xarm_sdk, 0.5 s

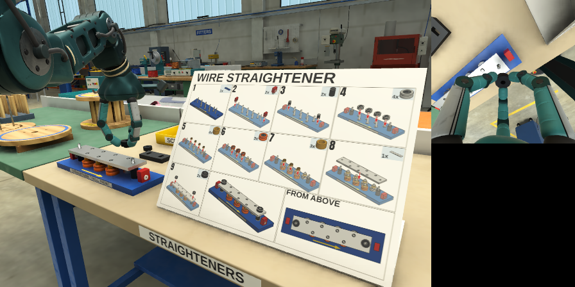R 526 94 117, -6 0 -100, -100 -2 6, 24, tips 0 -21 152, 18 10 152, -17 10 152. Base. Camera -54 -305 295, 92 29 -28, 29 -96 -5
arm.set_servo_cartesian([526.0, 94.1, 117.0, 176.5, 0.2, -88.7])
arm.set_gripper_position(139)
arm.move_thumb(0.0, -20.7, 152.5)
arm.move_index(17.7, 10.2, 151.9)
arm.move_middle(-17.3, 10.0, 152.3)
base.move(0.0, 0.0, 0.0)

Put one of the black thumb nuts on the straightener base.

arm.set_servo_cartesian([530.0, 94.5, 114.7, 176.2, 0.1, -88.7])
arm.set_gripper_position(50)
arm.move_thumb(0.0, -9.5, 148.1)
arm.move_index(4.5, 2.1, 145.7)
arm.move_middle(-3.0, 0.8, 145.1)
base.move(1.3, 0.0, -0.2)
